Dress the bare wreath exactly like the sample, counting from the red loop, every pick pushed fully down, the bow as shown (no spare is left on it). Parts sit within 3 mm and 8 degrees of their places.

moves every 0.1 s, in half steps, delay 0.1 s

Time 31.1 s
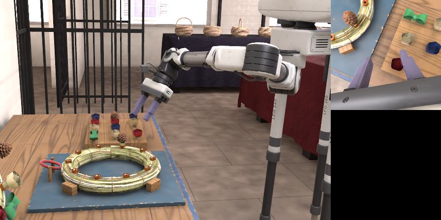C514 R480588572447577465436492576052e566530522

R505512533472518516500
R505518533474516515500
R499528523484510510500
R496532513
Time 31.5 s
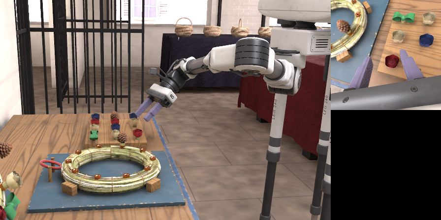C514 R481592578436565459446500584052e560528526

R496524505
hold
hold
hold
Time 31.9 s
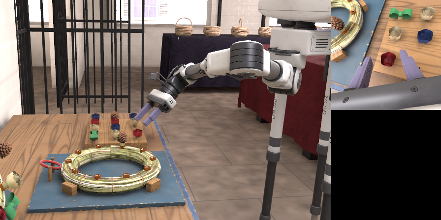C514 R480595579436564459446500584052e558530526

R495512496
R489524495
R486540491
R485550489
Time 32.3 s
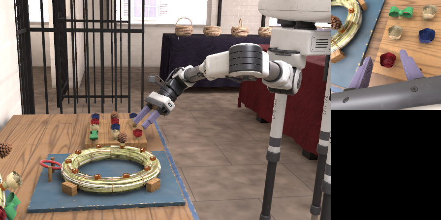C514 R479598578436565459446500584052e557532526

R484544491
R487530494
R495516496
hold
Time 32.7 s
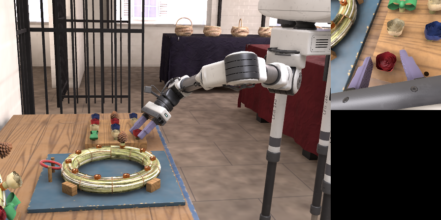C514 R476607576436565459446500584052e555537526

hold
R500500500498500499480
hold
hold
R500498500
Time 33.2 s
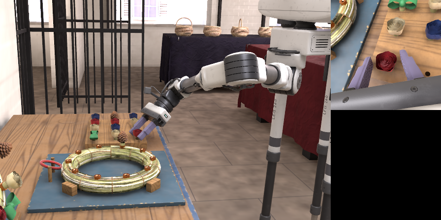C514 R476607576436564458446501584052e555538526

hold
R500500500500500500494
hold
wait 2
R500482500500500500508e503486503
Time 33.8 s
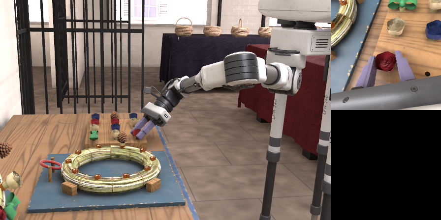C514 R476607576436564458446500584035e555538526

R500462500e510472501
R500434500e519460500
R497414497e525452499
R488406484e530472490
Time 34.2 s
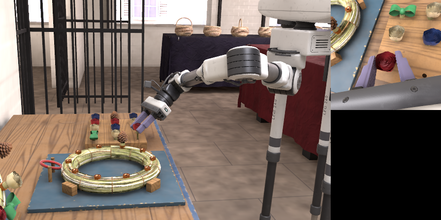C514 R476599576436564458446500584035e557533526

R477408468e533494481
R462424446
R452444431
R445466422499500502500
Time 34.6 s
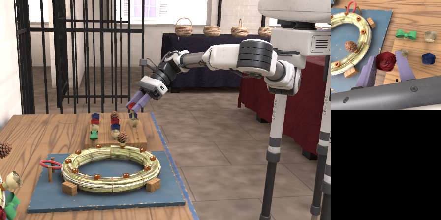C514 R470579567436565458446501584036e565528523

R440484417
R437496413
R439502414
R442506417
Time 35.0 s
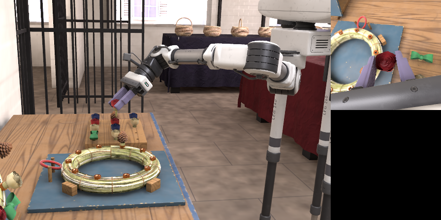C514 R457576549436565458445500584036e567531521

R445510422
R458514441
R472514462
R486510483
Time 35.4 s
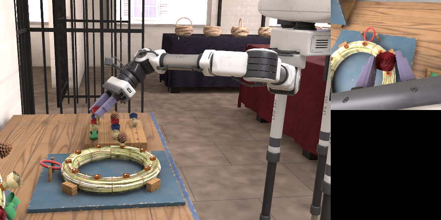C514 R448577535436565458445500584036e566535520

hold
hold
hold
R506512502500500500504
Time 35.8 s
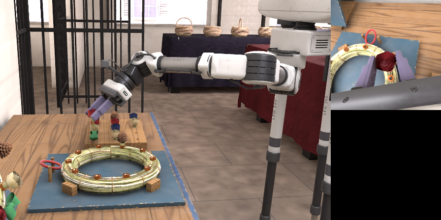C514 R446579533436564458446500584036e565536520

R514528502e508504494
R518548501
R518560501
R511558504
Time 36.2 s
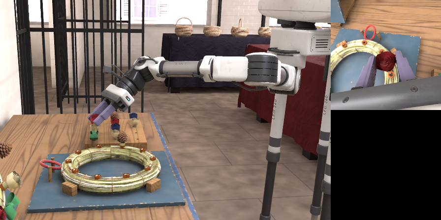C514 R449586533436564458446500584035e567539518

R504544501
R501534503
R499530502
R500528500
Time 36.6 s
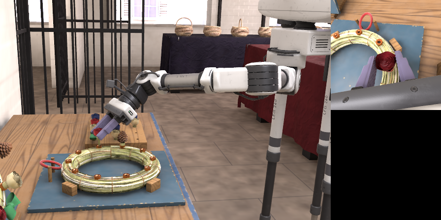C514 R450595534436564458446500584035e567544518

R500524500
R500514500
hold
hold
